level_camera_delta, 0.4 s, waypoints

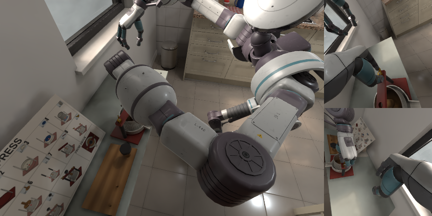R -144 391 750, 0 100 -1, -87 0 -50, 41, tips 21 27 153, 30 89 154, 6 89 154. L -120 533 556, 0 100 -1, 4 -1 -100, 10, tips 25 -37 153, 23 -80 155, 9 -54 89. Base. Camera 715, 2 77 64, 100 -2 0

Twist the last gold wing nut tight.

R501499500500500500501t500500500i500500500m500500500 L501464494500486500508t495507500i499495500m500500503 B500500500
